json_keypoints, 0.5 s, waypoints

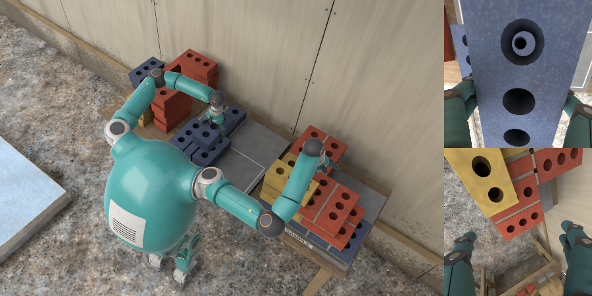R 309 -596 467, 26 -26 -93, 85 -39 35, 126, tips 0 -75 146, 12 74 147, -12 74 147. L 430 -27 264, 1 7 -100, -13 -99 -7, 96, tips 0 61 146, 12 -52 147, -12 -52 147. Base. Camera -587 -616 1704, 53 28 -80, 51 -86 4
{"right": {"points": [278.1, -564.9, 578.3, 247.1, -567.1, 441.3, 371.7, -624.3, 492.0], "thumb": [0.0, -74.9, 145.6], "index": [11.5, 73.6, 146.7], "middle": [-11.5, 73.6, 146.7]}, "left": {"points": [429.6, -35.9, 383.7, 422.8, -85.0, 259.9, 437.7, 30.1, 268.1], "thumb": [0.0, 61.1, 145.6], "index": [11.5, -52.5, 146.9], "middle": [-11.5, -52.3, 146.8]}, "base": [0.0, 0.0, 0.000]}

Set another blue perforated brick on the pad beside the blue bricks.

{"right": {"points": [276.8, -565.0, 578.2, 245.8, -567.1, 441.2, 370.3, -624.3, 491.9]}, "left": {"points": [417.4, -155.5, 255.6, 412.5, -197.9, 132.5, 425.4, -97.5, 139.2], "thumb": [0.0, 22.0, 143.6], "index": [11.5, -21.6, 143.7], "middle": [-11.5, -20.5, 143.6]}, "base": [0.1, 0.0, 0.000]}
